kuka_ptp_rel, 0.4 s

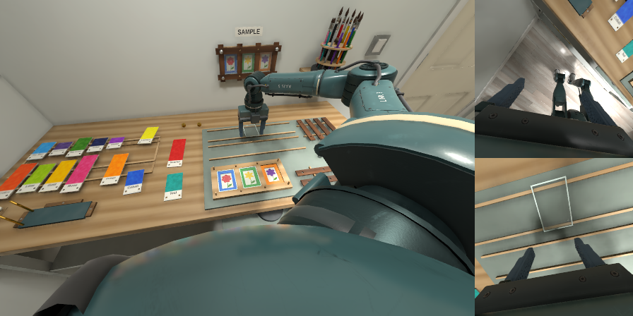R joints 88 69 -100 86 -90 78 48, 464 -443 924, 0 0 -100, -50 -86 0, 78. L joints 112 66 -86 126 -68 103 -116, 331 251 1129, 0 0 -100, 0 -100 0, 110. Torso joints 429. Base. Head -40 48. Camera 90 -51 1356, 51 -43 -74, -64 -77 0

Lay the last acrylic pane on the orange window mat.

R: PTP_REL {A1 -2.98, A2 -8.24, A3 1.32, A4 -20.83, A5 3.58, A6 -0.79, A7 -12.96}
L: PTP_REL {A1 0.03, A2 0.03, A3 0.02, A4 0.07, A5 0.04, A6 0.01, A7 0.04}
